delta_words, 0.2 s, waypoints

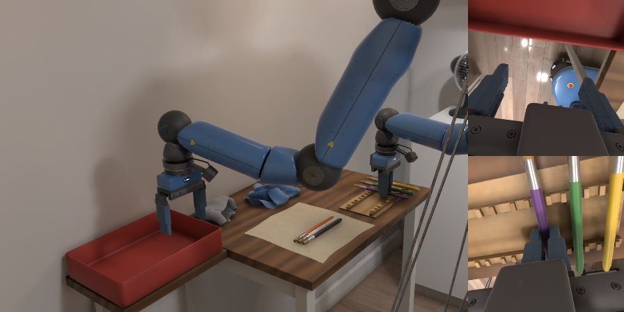R 428 673 1543, 0 100 0, 67 0 74, 11. L -145 546 1136, 0 100 0, 70 0 72, 94. Base. Camera 702, -2 33 94, 100 5 0

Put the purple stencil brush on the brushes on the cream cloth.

R up 4 away 1 tipaway 0 close 3 B500500500
